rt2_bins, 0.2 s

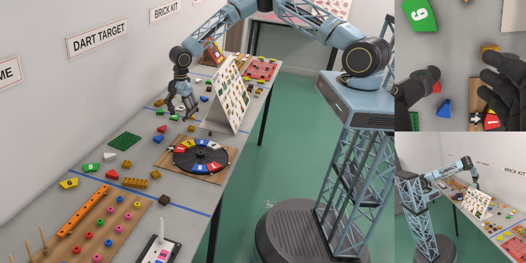R 760 -177 81, -3 1 -100, -91 41 3, 57, tips 0 -41 176, 30 39 178, 0 39 179, -30 39 178. Base. Camera 706 1174 826, -2 -85 -53, -100 -1 6

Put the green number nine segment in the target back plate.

0 140 90 125 127 127 161 158 128 128 128 128 128 128 128 128 128 128 128 128 128 128 128
